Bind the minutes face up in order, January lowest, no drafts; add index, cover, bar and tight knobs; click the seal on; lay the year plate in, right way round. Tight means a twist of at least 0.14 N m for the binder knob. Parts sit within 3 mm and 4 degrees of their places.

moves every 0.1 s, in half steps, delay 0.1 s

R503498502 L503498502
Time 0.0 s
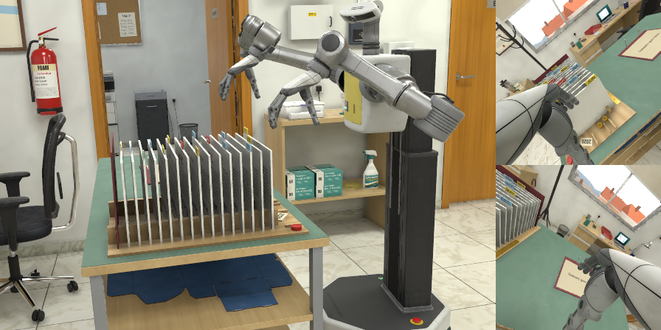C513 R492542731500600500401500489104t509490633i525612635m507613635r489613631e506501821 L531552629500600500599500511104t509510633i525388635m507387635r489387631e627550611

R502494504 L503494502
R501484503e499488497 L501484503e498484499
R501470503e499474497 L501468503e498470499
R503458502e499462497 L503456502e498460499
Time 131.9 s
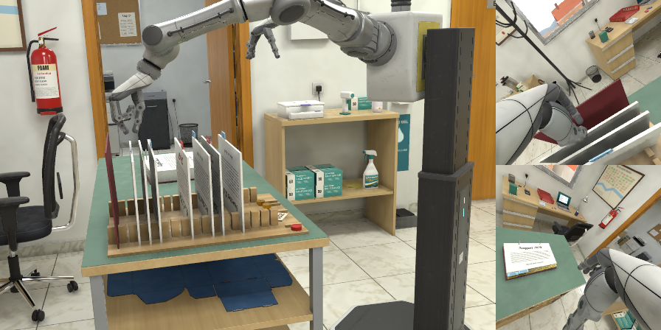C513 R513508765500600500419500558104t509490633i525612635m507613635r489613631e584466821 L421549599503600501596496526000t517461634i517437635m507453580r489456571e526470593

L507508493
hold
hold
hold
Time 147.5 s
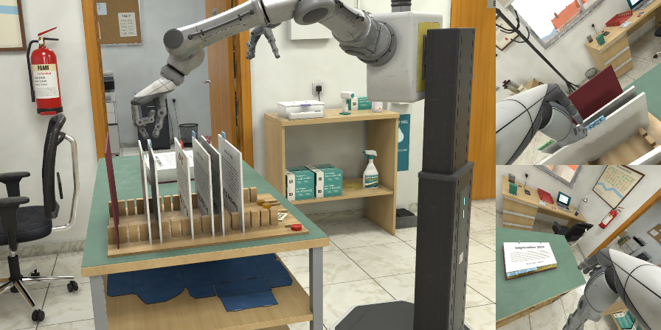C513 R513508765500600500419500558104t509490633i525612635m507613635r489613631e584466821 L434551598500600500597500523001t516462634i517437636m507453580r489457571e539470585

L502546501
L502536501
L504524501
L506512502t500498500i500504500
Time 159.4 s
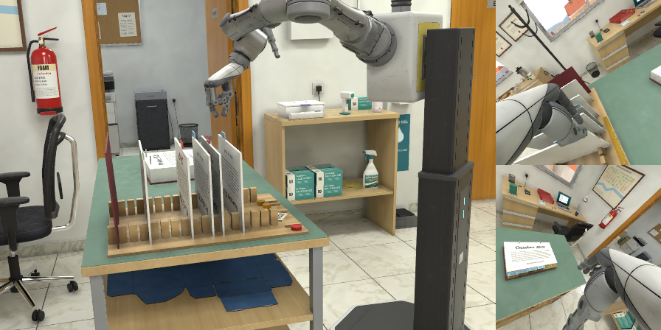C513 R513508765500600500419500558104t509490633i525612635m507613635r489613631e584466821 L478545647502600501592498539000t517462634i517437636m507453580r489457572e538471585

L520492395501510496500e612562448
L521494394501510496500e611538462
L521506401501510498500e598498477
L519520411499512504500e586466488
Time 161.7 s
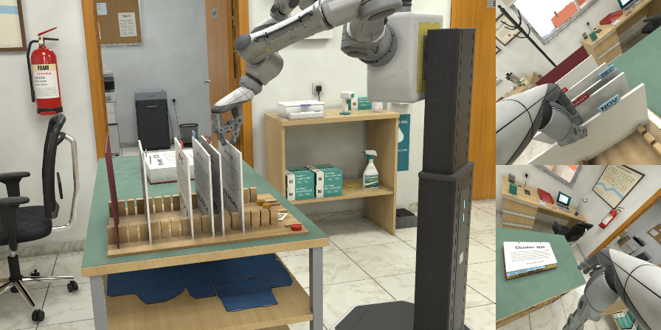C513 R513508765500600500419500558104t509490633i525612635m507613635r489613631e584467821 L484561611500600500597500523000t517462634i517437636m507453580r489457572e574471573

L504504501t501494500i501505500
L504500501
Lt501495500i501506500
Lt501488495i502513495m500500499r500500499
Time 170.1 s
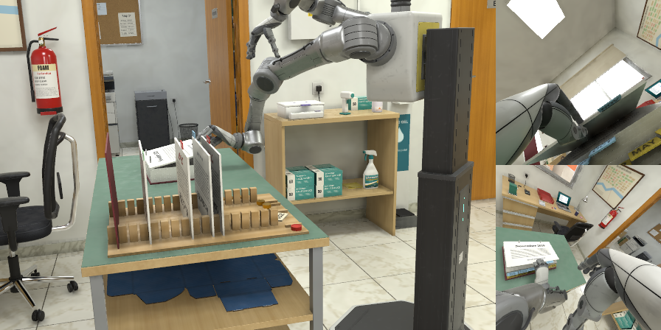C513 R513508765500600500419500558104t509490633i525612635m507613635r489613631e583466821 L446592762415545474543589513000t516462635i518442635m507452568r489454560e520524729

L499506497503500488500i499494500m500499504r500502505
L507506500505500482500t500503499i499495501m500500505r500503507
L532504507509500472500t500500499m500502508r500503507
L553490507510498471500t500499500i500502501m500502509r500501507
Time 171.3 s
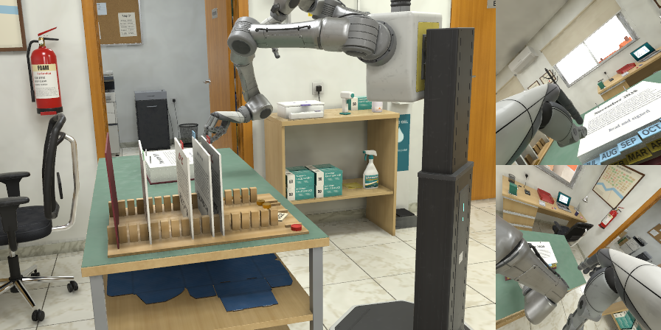C513 R513508765500600500419500558104t509490633i525612635m507613635r489613631e583466821 L460581741447583480575556535000t517461634i518439635m507453579r489456570e498488706

L498442400511484476500
L498444397511484476500
L498444397512484479500
L498444397512484479500
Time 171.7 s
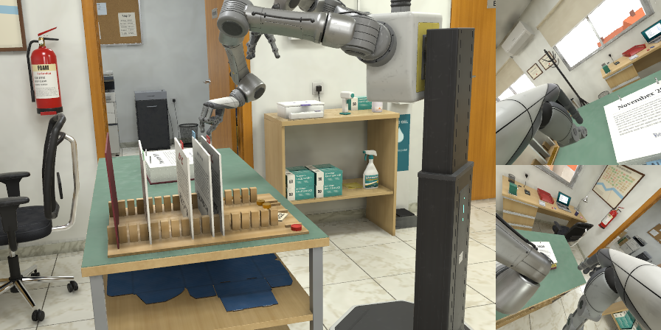C513 R513508765500600500419500558104t509490633i525612635m507613635r489613631e584466821 L460569720464592484578540548000t517462634i517437635m507453581r489457572e492473679

L498444397511484476500
L498446397511486476500
L499450395509490480500
L503456393508494481500
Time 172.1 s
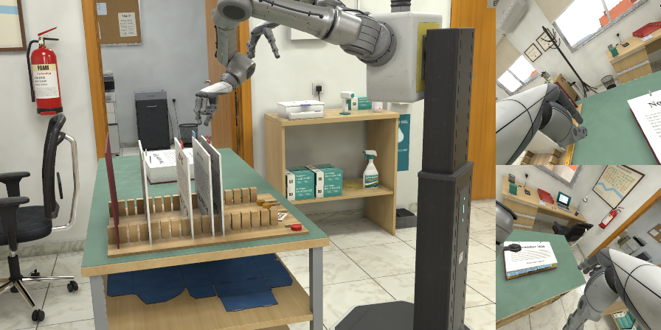C513 R513508765500600500419500558104t509490633i525612635m507613635r489613631e584466821 L460558698481598490578522559000t517462634i517437635m507453581r489457572e496463649

L503462393507496483500
L504466391507500486500
L504470391506504487500
L506476391505508489500
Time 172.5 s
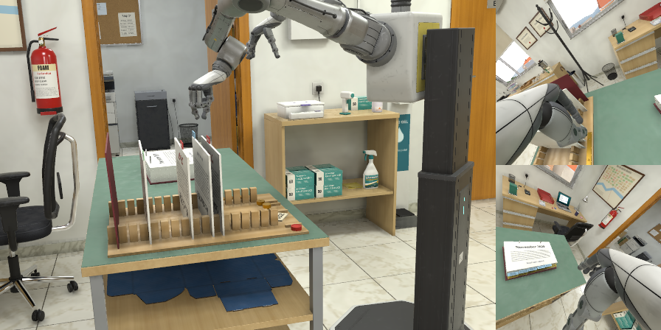C513 R513508765500600500419500558104t509490633i525612635m507613635r489613631e584466821 L460550675493600496578508562000t517462634i517437635m507453581r489457572e507460620

L508480389504510491500
L510486389503512492500
L509490390503516495500
L509490390503518495500
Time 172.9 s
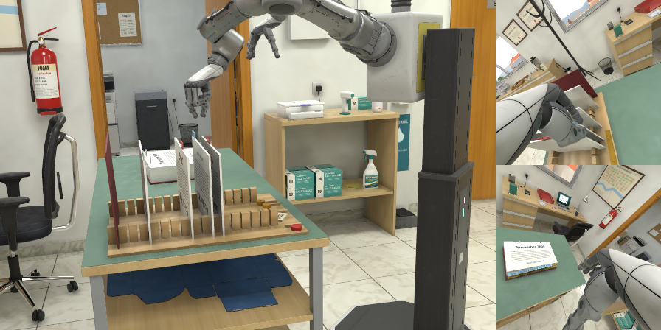C513 R513508765500600500419500558104t509490633i525612635m507613635r489613631e584466821 L462546651501600500583500556000t517462634i517437635m507453581r489457572e526466595

L509488390503516495500e592544432
L510492389502516497500
L512498390501520498500
L513508395500522500500
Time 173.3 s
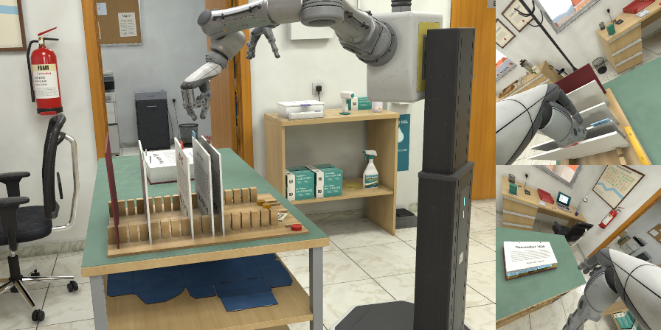C513 R513508765500600500419500558104t509490633i525612635m507613635r489613631e584466821 L463544627505600502589495545000t517462634i517437635m507453581r489457572e548475579

L514520408499524504500e571530473
L514528432499524509500e558520482
L512526457498518511500e537498491
L510518478498510506500e513490499
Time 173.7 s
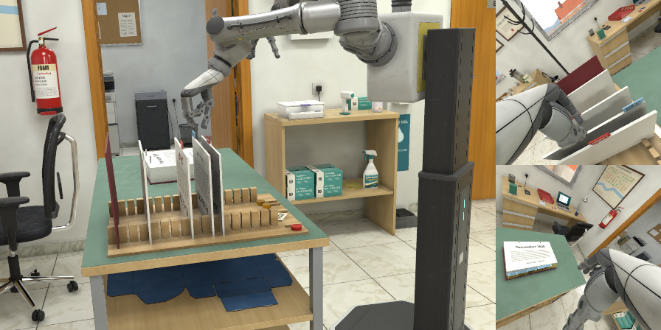C513 R513508765500600500419500558104t509490633i525612635m507613635r489613631e584467821 L465549607503600501596497528000t517462634i517437635m507453581r489457572e565481572

L506506495499504502500
hold
hold
hold
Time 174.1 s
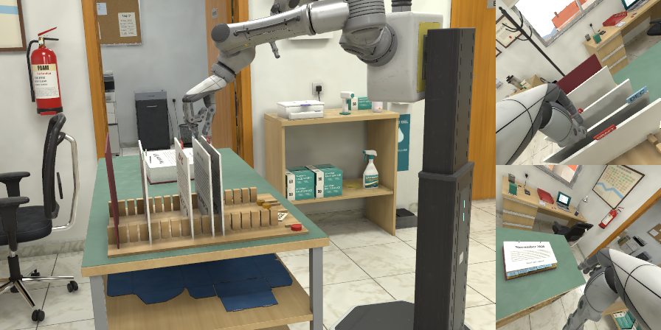C513 R513508765500600500419500558104t509490633i525612635m507613635r489613631e584467821 L466551604500600500597500524000t517462634i517437635m507453581r489457572e567479572

hold
L503520499e488488504
L503542499e474476509
L503546499
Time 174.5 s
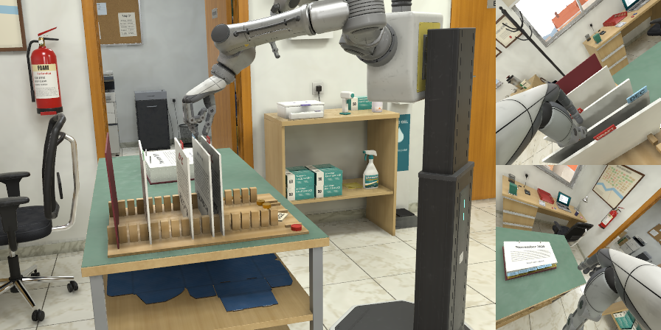C513 R513508765500600500419500558104t509490633i525612635m507613635r489613631e584466821 L466553604500600500597500524000t517462634i517437635m507453581r489457572e566478572

L502538501
L503524499
L504512501e487490505
Le489490505
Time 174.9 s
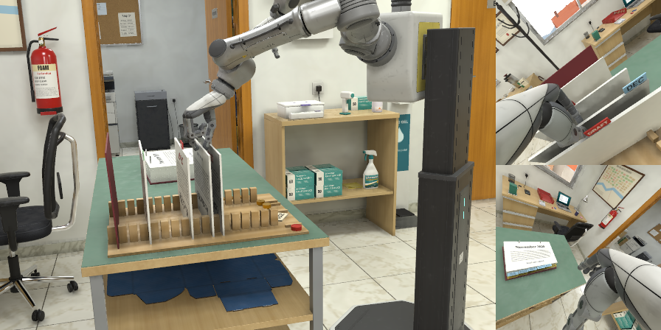C513 R513508765500600500419500558104t509490633i525612635m507613635r489613631e584466821 L466562604500600500597500524000t517462634i517437635m507453581r489457572e563476574

hold
Lt500500501
hold
L503498499t501496500i500503500
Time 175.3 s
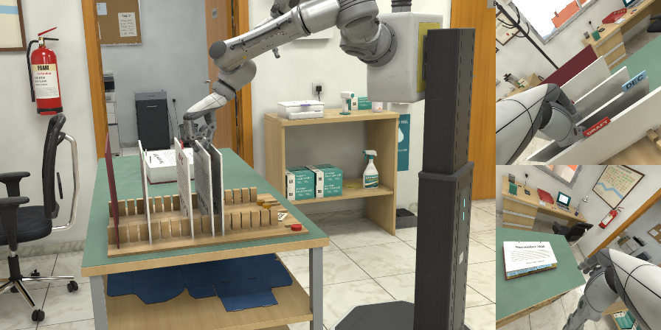C513 R513508765500600500419500558104t509490633i525612635m507613635r489613631e584467821 L466563604500600500597500524000t517462634i517437635m507453581r489457572e562475574

Lt501494500
Lt501494500i500504501
Lt500498500i500501500
Lt501488495i502513495m500500498r500500498
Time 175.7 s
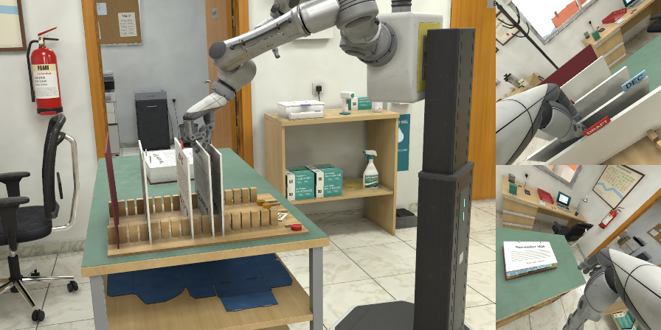C513 R513508765500600500419500558104t509490633i525612635m507613635r489613631e584467821 L466563604500600500597500524000t517457635i517439636m507453581r489457572e562475574

Lt503475488i505526487m500500496r500500497
L502498501t504466481i507533480r500500497
Lt504467482i507532481m500500496r500500497
Lt504466482i507533481m500500497r500500497
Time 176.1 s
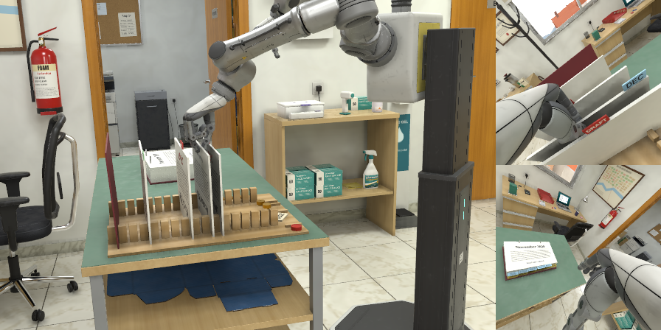C513 R513508765500600500419500558104t509490633i525612635m507613635r489613631e584467821 L466563604500600500597500524000t518456634i518441635m507453577r489457569e562475574

L503488502t504467483i507532482m500500497r500500497
L504460501t504466483m500500497r500500497
L504428505t504466483m500500497r500499497
L500410522t504466483m500500497r500499497e508498498
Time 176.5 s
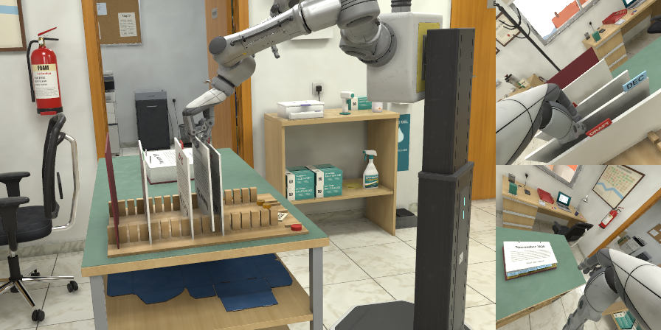C513 R513508765500600500419500558104t509490633i525612635m507613635r489613631e584467821 L466558604500600500597500524000t518456634i518441635m507453573r489457565e563474574

L493412546t504467483m500500497r500499497e489498502
L483440578t504467483m500500497r500499498e455490513
L478472604t504467483m500499497r500499498e425484524
L474486613t504467483r500498499e412482534
